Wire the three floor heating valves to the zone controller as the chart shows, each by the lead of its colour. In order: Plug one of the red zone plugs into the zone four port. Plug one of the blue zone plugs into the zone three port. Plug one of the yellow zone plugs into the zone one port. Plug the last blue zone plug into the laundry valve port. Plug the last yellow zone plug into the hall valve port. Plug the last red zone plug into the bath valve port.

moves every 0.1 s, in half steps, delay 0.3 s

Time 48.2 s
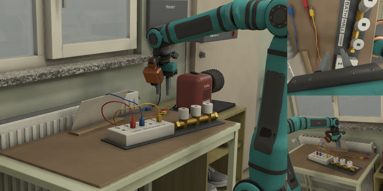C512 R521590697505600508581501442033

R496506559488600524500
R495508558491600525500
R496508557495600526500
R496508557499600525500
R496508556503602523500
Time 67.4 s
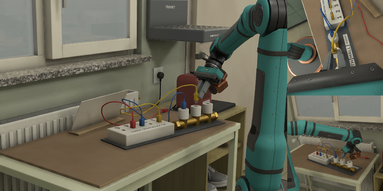C512 R556594696455580460434500575014

R501514498
R503514497
R503514497
R500516497
hold
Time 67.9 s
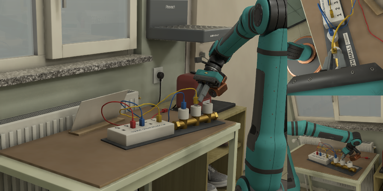C512 R556597696455580460434500575014

R500516497
hold
hold
R498524496
R500520494
R498524493
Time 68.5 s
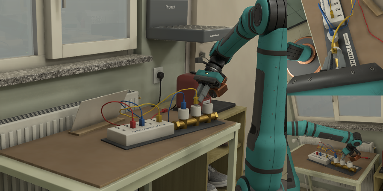C512 R556598696454579460434500575014

R497526495
R497524495
R497518495
R498510496
R500504497
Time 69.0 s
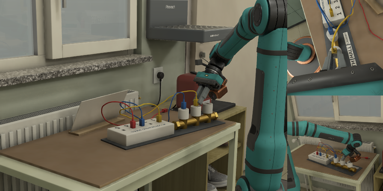C512 R556600696454580460434500575014

R500500497
R500496497
hold
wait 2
R500496497500500500513
hold
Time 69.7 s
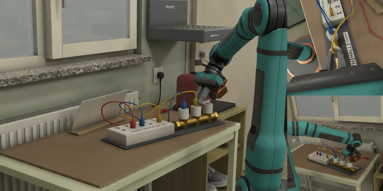C512 R556600696455580461434500575014

hold
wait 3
R506490502
R512478508503500497500
R527452521511500488500
R536432535520498477500
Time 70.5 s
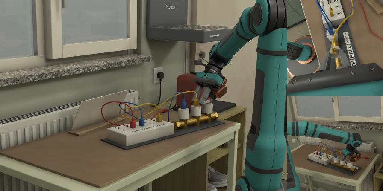C512 R556599696455580460434500575027

R526426555532498464500
R507440570541496456500
R477470584548492449500
R453500589551488449500
R436522594551484449500
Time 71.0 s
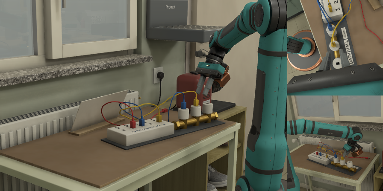C512 R560589704469591472434501575027

R428532597551480452500
R427536597552478453500
R425538595553476454500
R429538592557478456500
R431538588560480456500
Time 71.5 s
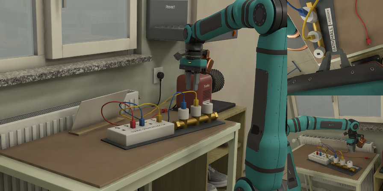C512 R550592722503600502426501568027

R434538584562484455500
R434540581564488456500
R435546577561492458500
R436550575555494463500
R446554565542496473500
